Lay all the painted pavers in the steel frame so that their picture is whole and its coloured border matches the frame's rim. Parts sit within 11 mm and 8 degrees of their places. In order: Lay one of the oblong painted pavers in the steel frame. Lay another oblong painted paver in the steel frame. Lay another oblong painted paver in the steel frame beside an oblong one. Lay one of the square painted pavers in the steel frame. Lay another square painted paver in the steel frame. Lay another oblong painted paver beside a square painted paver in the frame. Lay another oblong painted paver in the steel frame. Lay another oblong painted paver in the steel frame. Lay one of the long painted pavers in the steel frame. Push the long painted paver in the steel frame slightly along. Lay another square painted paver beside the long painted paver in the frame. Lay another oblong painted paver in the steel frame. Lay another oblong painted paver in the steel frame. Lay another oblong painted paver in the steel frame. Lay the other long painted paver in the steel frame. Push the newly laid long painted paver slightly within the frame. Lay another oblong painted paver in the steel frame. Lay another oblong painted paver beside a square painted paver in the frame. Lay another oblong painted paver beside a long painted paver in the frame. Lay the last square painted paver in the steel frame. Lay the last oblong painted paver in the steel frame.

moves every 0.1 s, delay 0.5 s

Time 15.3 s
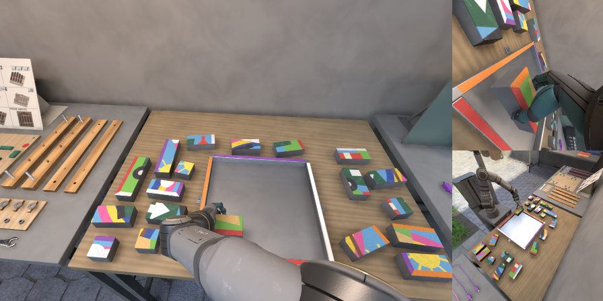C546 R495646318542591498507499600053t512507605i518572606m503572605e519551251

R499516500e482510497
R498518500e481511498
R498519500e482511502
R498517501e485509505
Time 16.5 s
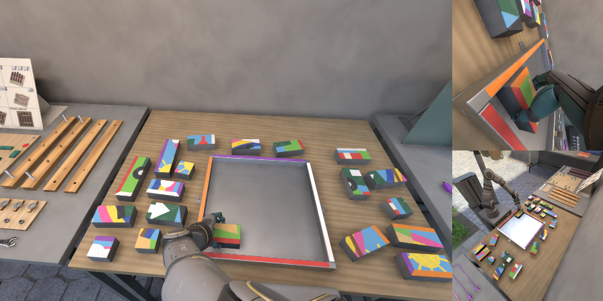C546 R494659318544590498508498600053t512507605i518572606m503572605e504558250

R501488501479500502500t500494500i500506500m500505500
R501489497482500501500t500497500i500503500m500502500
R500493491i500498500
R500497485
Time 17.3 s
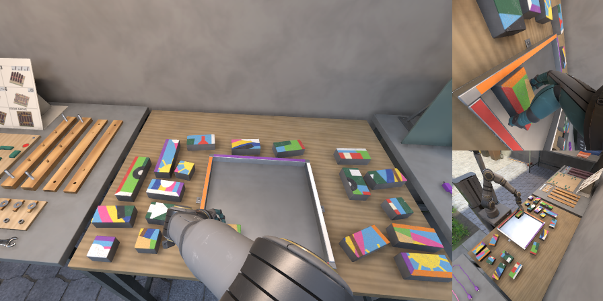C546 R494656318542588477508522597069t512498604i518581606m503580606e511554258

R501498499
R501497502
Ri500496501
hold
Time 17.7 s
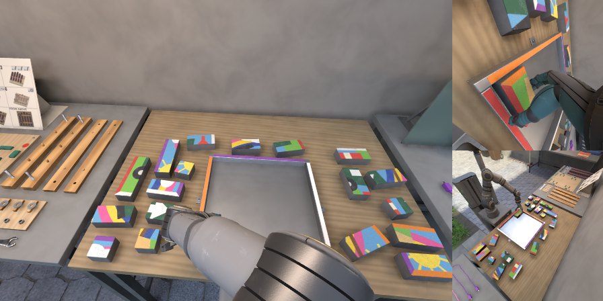C546 R493655313542587473508526596069t513499604i518581605m503580606e513553258

Rm500501501
hold
hold
R501494500t500498500i499500500m500502500
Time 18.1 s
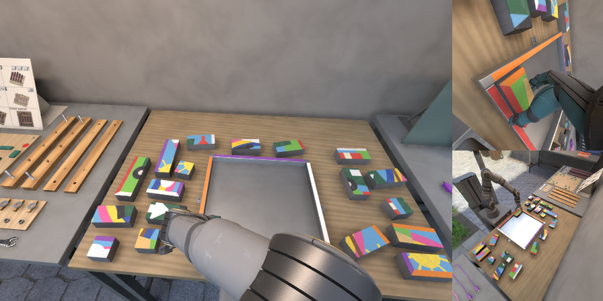C546 R493655312542587473508526596067t513500604i518579605m503579605e514553258

R501489501
R499483502500501501500i500501500
R496480506501501502500
R485483516502502504500i500501500
R475488527504502507500i500501500
R462494539507503510500i500501500
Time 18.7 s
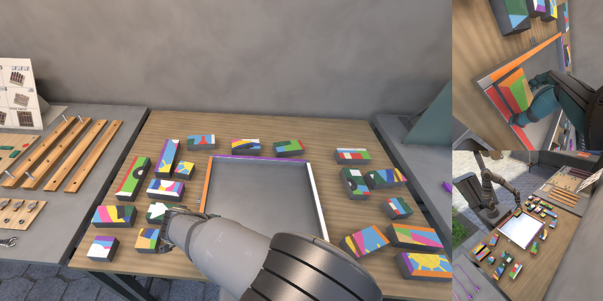C546 R493654312542587473508526596067t513499604i518578605m503579606e515553258

R453497548509504513500
R448498553510504515500
R446499556510504515500
R445499556511504515500
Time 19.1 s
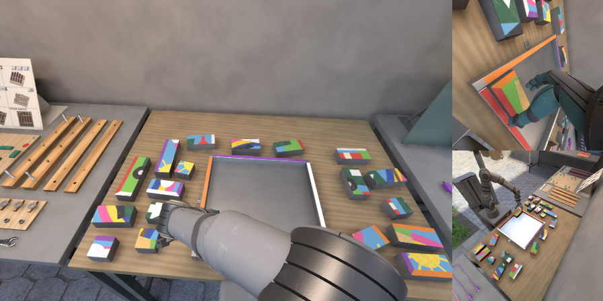C546 R491649314540588474509525596070t512498604i518579605m503580605e518551258

R446500556511505515500
R447500554511505515500
R450501550511504514500
R459504541509503512500
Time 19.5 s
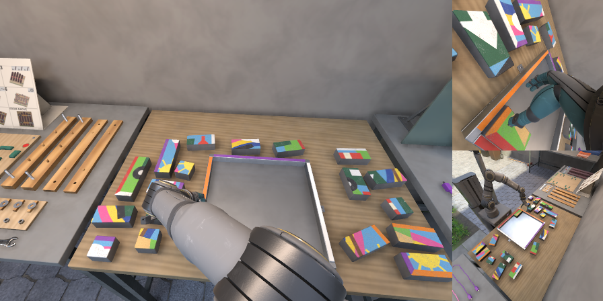C546 R477647328528594480510518598070t512498604i517580605m503580605e508556261

R470507530507502509500
R483510518
R492511509
R498508503
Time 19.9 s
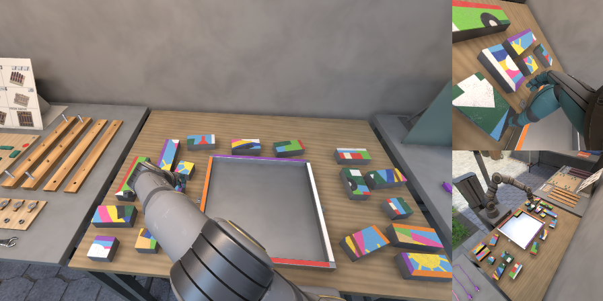C546 R459647347512599490513508599070t512498604i517580605m503580605e496566268

R500504501501500501500
hold
hold
hold
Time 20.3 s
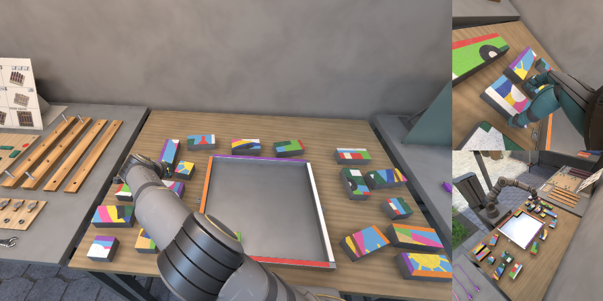C546 R447649359501600499516501599070t512498604i517580605m503580605e491575274

hold
hold
R501504501
R502509501
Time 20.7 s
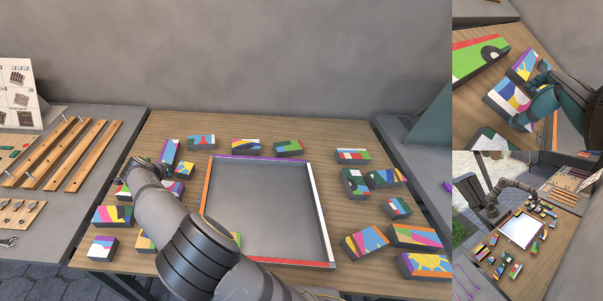C546 R446651359500600499516501599070t512498604i517580605m503580605e490576275

R502516501
R503520501t500503500i500498500m500497500
R502520501t500504501m500499500
R502516501t500512501i500493501m500496500
R501510500t500504500i500496500m500496500
Ri500497500m500495500
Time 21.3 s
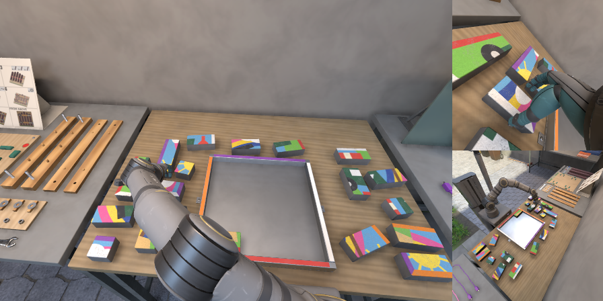C546 R446653360500600500516500599070t512498604i517580605m503580605e489576275

Rt500495499i500498499m500495500
Ri500497500m500495500
Ri500496500m500495500
Rt500507500m500498499
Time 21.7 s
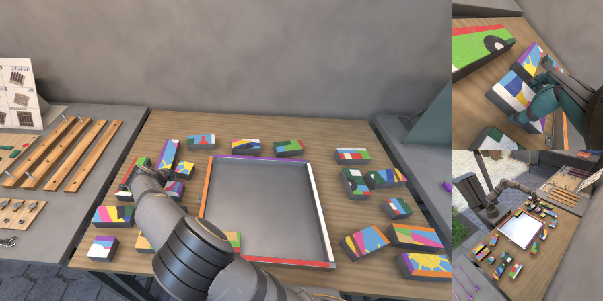C546 R447659360500600500516500599060t513504605i517576606m503578605e488579276

Rt501520499i500489499m500495499
Rt502531497i500482498m500491499
Rt502531495i500480497m500489498
R501498500t502532494i499477496m500486498
R502493501
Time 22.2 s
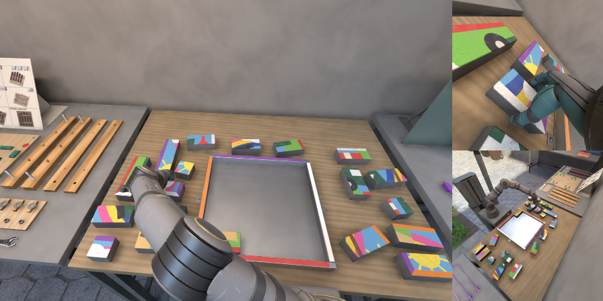C546 R447660360500600500516500599060t512500604i517573605m503572605e487580276

R505487501500499500500
R515476503501495500500
R528466504501489500500
R545460506500482500500
R557462507500477500500
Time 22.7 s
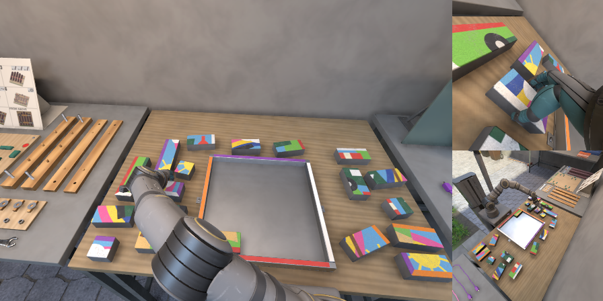C546 R447660360500600500516500599053t513506605i517571605m503571605e487580276

R562472508500476500500
R559483507500477500500
R552491507500479500500
R546495506500481500500
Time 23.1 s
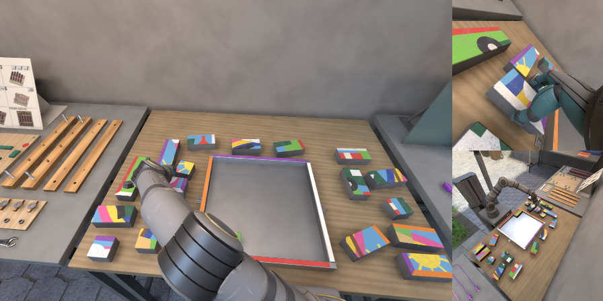C546 R451655360500600500511500599053t513506605i517571605m503571605e491574275

R541496506500483500500
R538497505500485499500
R536497505500486500500t501533493
R535497504500486500500
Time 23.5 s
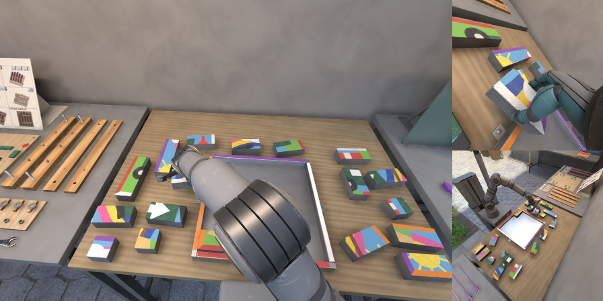C546 R471645363500600500482500598053t513506605i517571605m503571605e508560276

R535497505500487500500
R535497505500487500500
R536498505500486500500
R538498505500485500500
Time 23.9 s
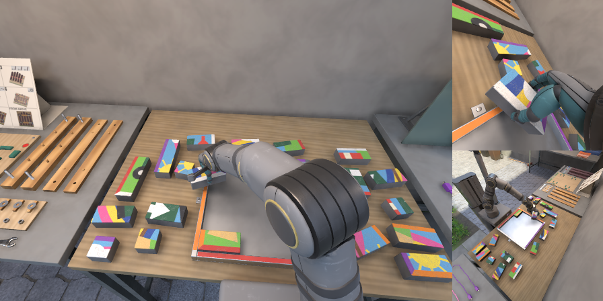C546 R484645364500600500464500593053t513506605i517571605m503571605e523555281

R541497505500483500500
R546496506500482500500
R553497507500479500500
R561497509500476500500
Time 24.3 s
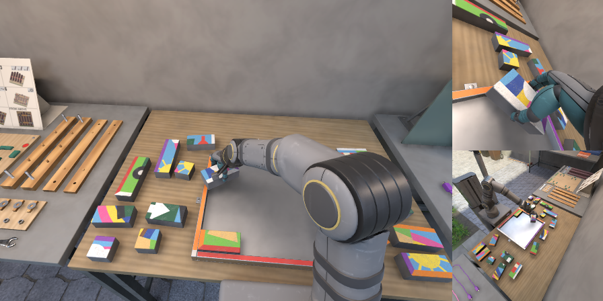C546 R495645366500600500450500587053t513506605i517571605m503571605e534554283

R569498509500473500500
R575498510500470500500t500533493i501478496
R579498510500468500500
R580498510500468500500
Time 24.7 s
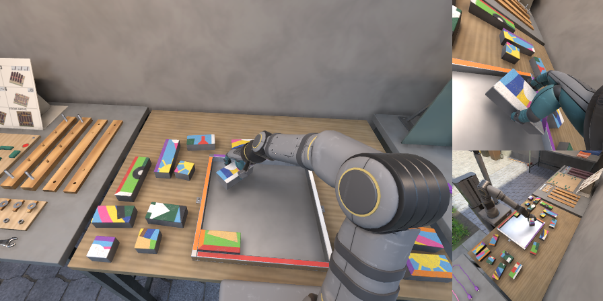C546 R509645367500600500434500575053t513506605i517571605m503571605e547556286

R576498509500470500500
R568498508500473500500
R553499506500479500500
R538500504500485499500
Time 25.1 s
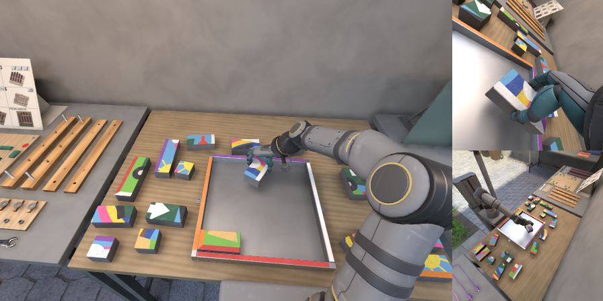C546 R528644369500600500417500556053t512506605i517571605m503571605e561561289

R521502502500491499500t504533494
R509504501
hold
hold
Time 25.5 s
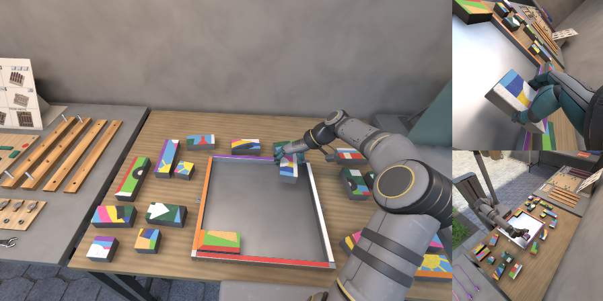C546 R555644373499600500402499520053t510506604i519570605m503571606e572573295

R500498500500500500500
R500498500
hold
hold
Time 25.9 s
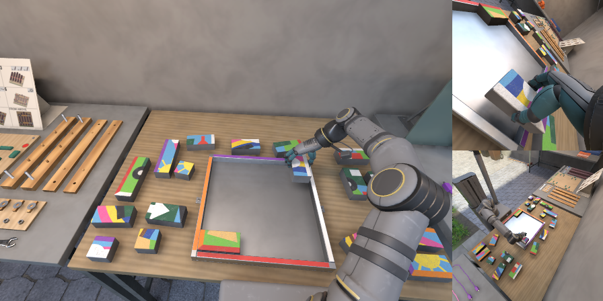C546 R563645373500600500400500509053t511505605i519570605m503571606e575580299

hold
Rt504533493i498479496
hold
R499497499
hold
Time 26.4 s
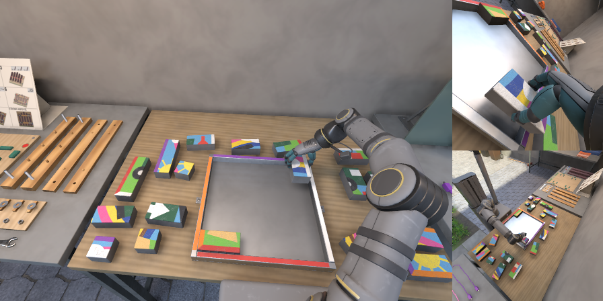C546 R563646374500600500400500509053t512505605i519570605m503571606e575581300

hold
hold
R500500498500498499500
R499504497501497499500
R499508497501497499500
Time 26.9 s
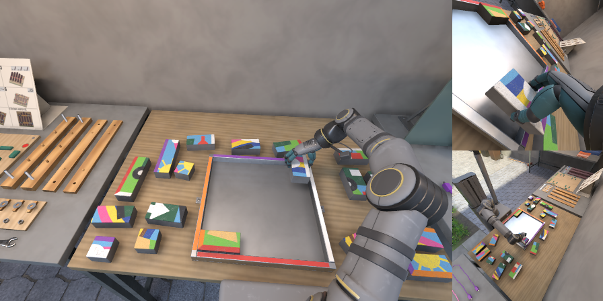C546 R563646374500600500400500509053t513505605i517570605m503571606e575581300

R499512499
R500515500
R500517502
R501519502t501533494m501488497
R501518503
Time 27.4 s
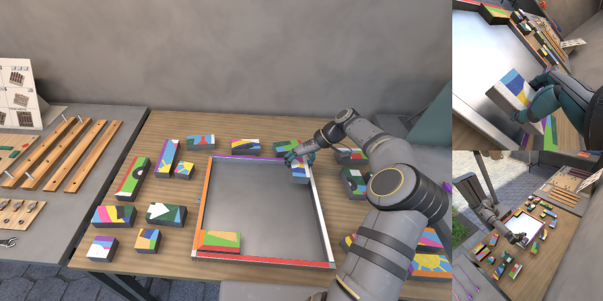C546 R563647373500600500400500508053t513505605i517570605m503570606e574580300

R500514501
R500510501t500526496i500484498m501491498
Rt500509500i500495500m500497500
R500501500500499499500t500499500i500501500m500501500
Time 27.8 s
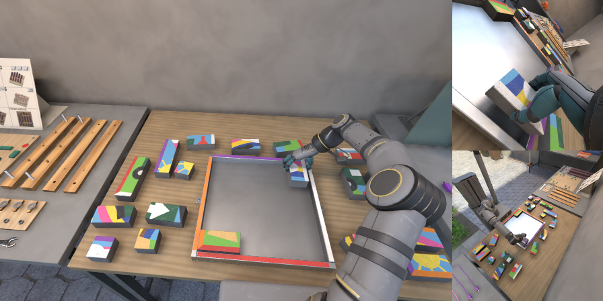C546 R562652373501600501400501506053t514505605i517570605m503570606e575582301

R500498500500500498500t500499500i500501500
R499497500499500496500t500499500i500502500m500502500
R499493499499500491500t500498500i500502500m500502500
R499490499499500487500t500495500i500505500m500506500
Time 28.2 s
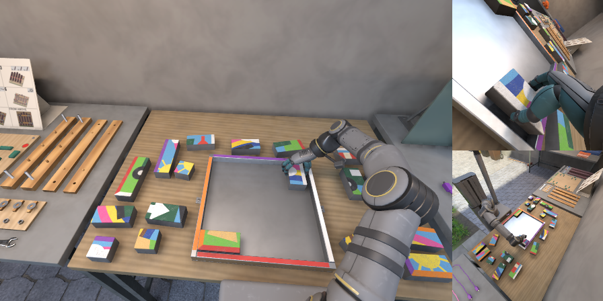C546 R563658374501600501400501506053t513505605i517570605m503570605e576585302

R501489500499500485500t500495500i500506500m500506500
R503490500499500487500t500498500
R508494499499500491500t500501500
R512496499
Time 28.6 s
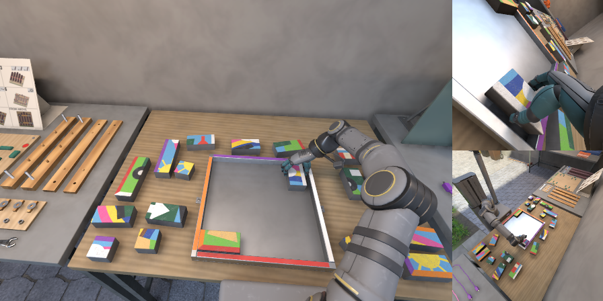C546 R563658374503600501400503506057t513503604i517572605m503572606e575585303

R514499498
R515499499i501498500
R512500499m500497500
Ri500496501
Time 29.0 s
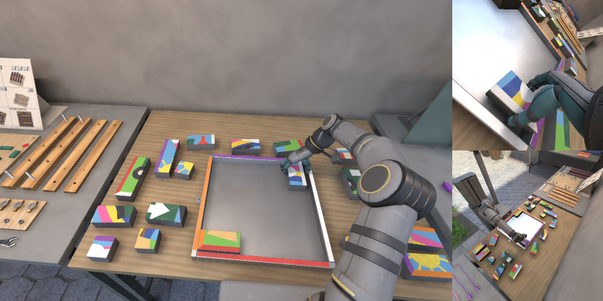C546 R563656374516599500401516506067t513498604i517578605m503578606e571580302

R503499500i500496501m500496500
R500497500
R499497500i500496500m500496499
Ri500497500
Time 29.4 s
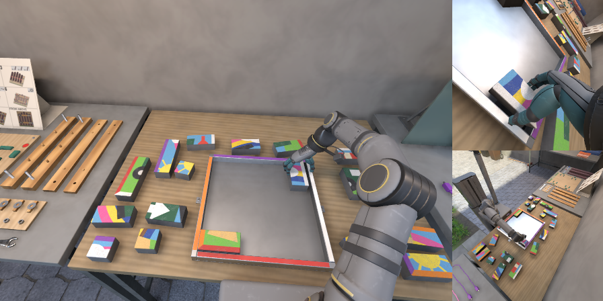C546 R567654374521598499402521506069t513499605i517581605m503581605e571580302

hold
R500499500m500499500
Ri500499500
hold
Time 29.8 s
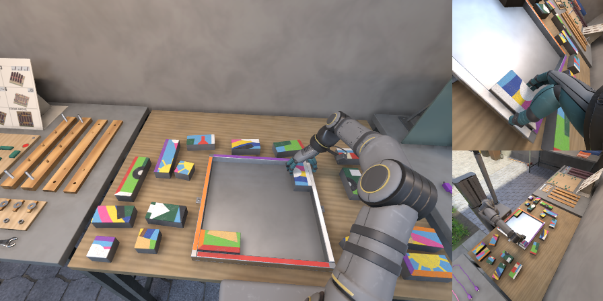C546 R568654373521598499402521506067t513499605i518579606m503579606e571580302

R501497500t500499500i500502500m500502500
R501492499i500503500m500503500
R505484496500503500500
R512478490500508501500
R526477480500517502500
R541481469501527504500
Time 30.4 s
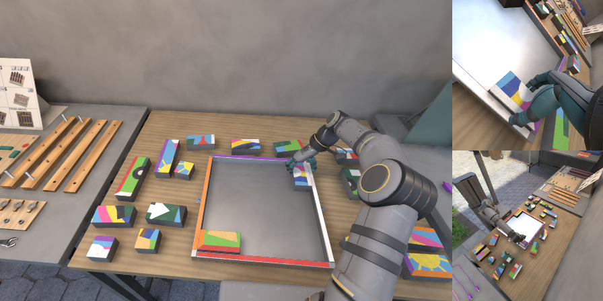C546 R568654374521598499402521506065t513499605i518577605m503577605e571580302

R553487459501536505500
R560493453502541505500
R563497450502543505500
R565499449503543505500
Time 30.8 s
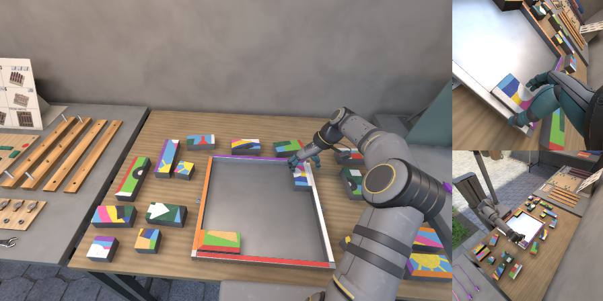C546 R570649372521598498403521511069t513498604i518580605m503580605e571577300

R565500449503543504500
R565500449504543504500
R564500449504543503500
R565500448505543502500
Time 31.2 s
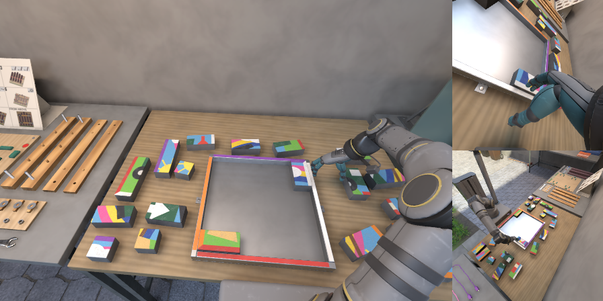C546 R586644358514599493414516548069t513498604i518580605m503580605e575568287

R564500449505543502500
R562500451505542501500
R554500457504537501500
R542500466503529500500
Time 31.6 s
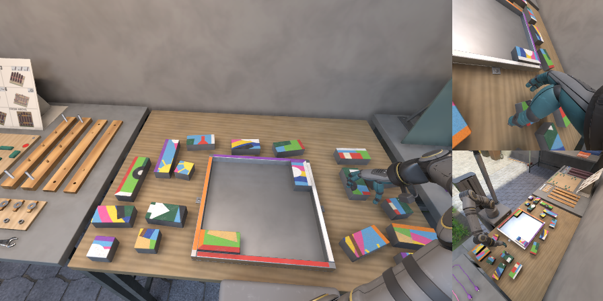C546 R607644341505600492447509584069t513498604i518580605m503580605e576562273

R528500477502519499500
R515500488501510499500
hold
hold
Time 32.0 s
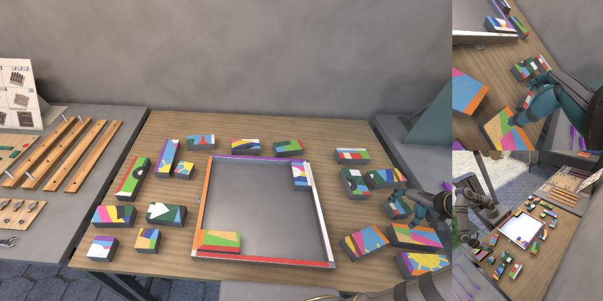C546 R628645325500600497493503600069t513498604i518580605m503580605e576559264

hold
hold
hold
hold
